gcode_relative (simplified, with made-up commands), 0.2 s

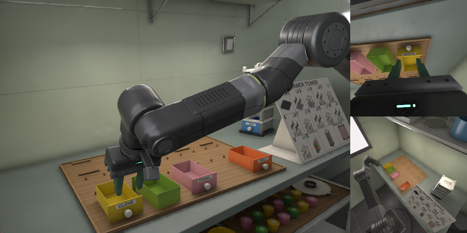R 413 701 103, 46 -5 -89, 10 99 -1, 41. Base. Camera -127 965 410, 78 -58 -24, -60 -80 -3

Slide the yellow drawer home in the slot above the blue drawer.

G91 G1 X-0.7 Y1.9 Z-5.5 A0.2 B0.1 C0.2 S40.5
